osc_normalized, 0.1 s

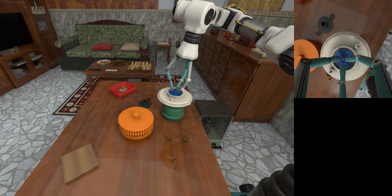R 441 -303 165, 14 -4 -99, -98 13 -15, 17, tips 0 -17 199, 12 6 198, -13 7 198. Base. Camera 549 249 470, 4 -83 -56, -100 -5 0

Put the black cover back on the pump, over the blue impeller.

[0.104, -0.053, 0.021, 0.000, 0.015, 0.001, 0.47, 0.000, -0.020, 0.000, 0.022, 0.014, 0.001, -0.019, 0.014, 0.001, 0.000, 0.000, 0.000]
